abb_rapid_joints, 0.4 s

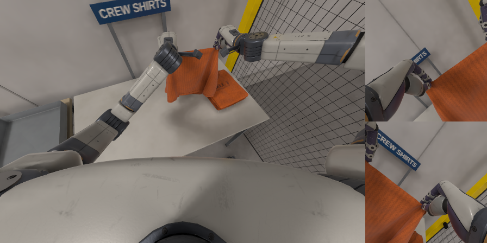R joints 104 45 -121 97 4 -24 103, 710 -163 1266, 53 21 -82, 76 31 57, 0, tips 13 40 124, 22 49 125, 5 51 126, -13 47 122, -28 49 109. L joints 44 10 -44 103 -15 -79 49, 668 47 1266, 56 4 -83, -82 -7 -56, 0, tips 15 -39 124, 22 -51 126, 8 -51 126, -13 -47 121, -28 -49 110. Torso joints 935. Base. Head 0 63. Camera 114 0 1626, 45 0 -89, 0 -100 0
T_ROB_R: MoveAbsJ [104.0,45.3,-121.4,96.9,3.5,-24.3,102.9], vmax, fine, tool0;
T_ROB_R: g_MoveTo 0.0;
T_ROB_R: Set_thumb [13.4,40.2,124.4];
T_ROB_R: Set_index [21.8,49.1,125.3];
T_ROB_R: Set_middle [5.3,50.6,125.6];
T_ROB_R: Set_ring [-13.0,47.0,121.9];
T_ROB_R: Set_little [-27.6,49.0,109.1];
T_ROB_L: MoveAbsJ [43.8,10.2,-43.7,102.9,-15.1,-79.4,48.5], vmax, fine, tool0;
T_ROB_L: g_MoveTo 0.0;
T_ROB_L: Set_thumb [15.0,-38.7,123.6];
T_ROB_L: Set_index [21.7,-50.6,125.8];
T_ROB_L: Set_middle [8.4,-50.7,126.3];
T_ROB_L: Set_ring [-12.5,-46.7,121.5];
T_ROB_L: Set_little [-27.9,-49.2,109.5];
Set_torso [934.8];
Set_base [0.0,0.0,0.0];
Set_head [0.1,63.1];

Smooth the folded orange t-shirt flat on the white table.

T_ROB_R: MoveAbsJ [104.1,45.4,-121.4,97.4,3.5,-24.6,102.9], vmax, fine, tool0;
T_ROB_R: Set_thumb [19.2,76.0,105.5];
T_ROB_R: Set_index [18.4,28.9,115.8];
T_ROB_R: Set_middle [4.9,40.0,120.2];
T_ROB_R: Set_ring [-13.0,46.9,121.9];
T_ROB_R: Set_little [-27.5,49.6,109.0];
T_ROB_L: MoveAbsJ [43.7,10.3,-43.7,103.3,-15.2,-79.7,48.5], vmax, fine, tool0;
T_ROB_L: Set_thumb [19.1,-71.2,107.4];
T_ROB_L: Set_index [18.6,-28.9,114.9];
T_ROB_L: Set_middle [5.3,-38.8,119.5];
T_ROB_L: Set_ring [-12.5,-46.6,121.5];
Set_base [48.9,-115.4,5.7];
Set_head [0.0,62.9];
